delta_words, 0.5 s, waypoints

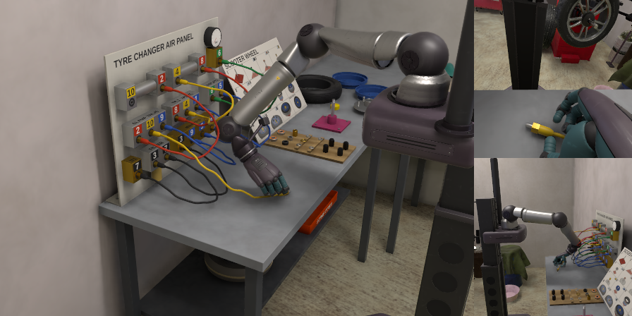R 127 794 1378, 36 90 25, 56 0 -83, 12, tips 18 28 106, 18 66 108, 6 43 74, -10 40 67, -21 39 59. Base. Camera 1616, 0 45 89, 100 -1 0

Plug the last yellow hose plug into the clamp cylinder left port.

R right 14 down 24 away 7 tipnear 2 ccw 1 tipleft 3 close 1t500499500i500500500m500500500r500500500l500500500 B500500500
